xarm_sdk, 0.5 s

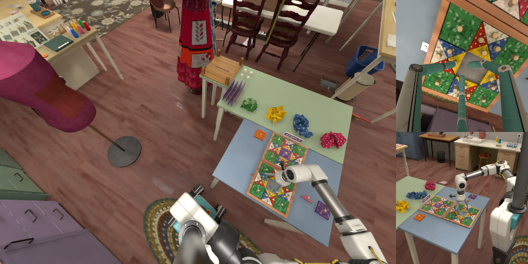R 495 -208 57, 1 0 -100, 10 -100 0, 33, tips 0 -23 199, 19 12 199, -20 11 199. Base. Camera 87 35 1037, 33 32 -89, 68 -73 -1
arm.set_servo_cartesian([494.7, -207.9, 56.7, 179.9, -0.3, 5.6])
arm.set_gripper_position(160)
arm.move_thumb(0.0, -23.3, 199.1)
arm.move_index(19.1, 11.6, 199.1)
arm.move_middle(-19.8, 11.4, 199.3)
base.move(0.0, 0.0, 0.0)

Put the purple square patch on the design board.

arm.set_servo_cartesian([529.9, -331.6, 62.5, 179.9, -0.2, 5.1])
arm.set_gripper_position(183)
arm.move_thumb(0.0, -25.2, 199.0)
arm.move_index(21.6, 12.8, 199.0)
arm.move_middle(-22.0, 12.6, 199.2)
